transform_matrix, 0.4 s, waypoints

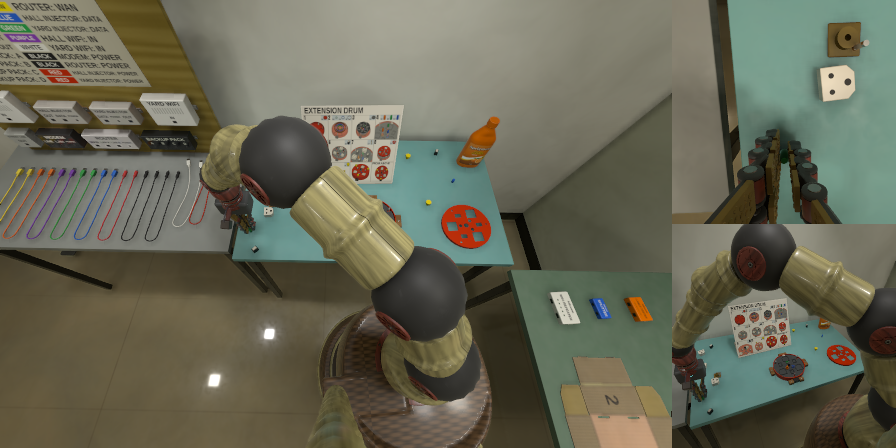R 476 447 29, 0 0 -100, -9 -100 0, 7. Base. Camera 40 192 859, 45 -4 -89, -8 -100 1
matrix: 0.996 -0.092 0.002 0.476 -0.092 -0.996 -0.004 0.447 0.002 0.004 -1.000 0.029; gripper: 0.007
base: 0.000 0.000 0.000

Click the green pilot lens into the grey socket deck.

matrix: 0.994 -0.105 0.002 0.478 -0.105 -0.994 -0.005 0.425 0.002 0.005 -1.000 0.071; gripper: 0.000
